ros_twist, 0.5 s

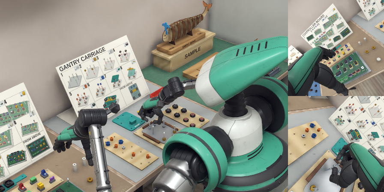R 503 -111 907, 0 -1 -100, 97 26 -1, 11, tips 17 29 106, 17 65 108, 7 44 74, -10 40 66, -22 39 60. L 363 380 1115, 0 0 -100, -100 0 0, 96, tips 15 12 123, 21 -106 124, 4 -106 125, -13 -107 122, -28 -104 102. Base. Camera -591 1088 2065, 58 -61 -53, -73 -68 -1

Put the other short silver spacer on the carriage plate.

right_twist: {linear: {x: 0.019, y: 0.131, z: -0.030}, angular: {x: 0.01, y: 0.00, z: 1.22}}
right_gripper: {position: 0.011}
right_thumb: {thumb_x: 0.000, thumb_y: 0.000, thumb_z: 0.000}
right_index: {index_x: 0.000, index_y: 0.000, index_z: 0.000}
right_middle: {middle_x: 0.000, middle_y: 0.000, middle_z: 0.000}
right_ring: {ring_x: 0.000, ring_y: 0.000, ring_z: 0.000}
right_little: {little_x: 0.000, little_y: 0.000, little_z: 0.000}
left_twist: {linear: {x: 0.000, y: 0.000, z: 0.000}, angular: {x: 0.00, y: 0.00, z: 0.00}}
left_gripper: {position: 0.096}
left_thumb: {thumb_x: 0.000, thumb_y: 0.000, thumb_z: 0.000}
left_index: {index_x: 0.000, index_y: 0.000, index_z: 0.000}
left_middle: {middle_x: 0.000, middle_y: 0.000, middle_z: 0.000}
left_ring: {ring_x: 0.000, ring_y: 0.000, ring_z: 0.000}
left_little: {little_x: 0.000, little_y: 0.000, little_z: 0.000}
cmd_vel: {linear: {x: 0.000, y: 0.000}, angular: {z: 0.000}}
